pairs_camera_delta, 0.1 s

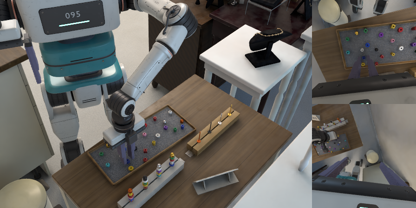R -378 -55 866, 0 70 72, -95 22 -21, 128. L -97 180 1127, 0 70 72, 76 -47 46, 22. Camera 966, 0 -70 -72

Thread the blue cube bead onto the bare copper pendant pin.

R: rotation rx=+0.0 ry=+0.0 rz=+0.0 | L: position x=+0 y=+4 z=+4
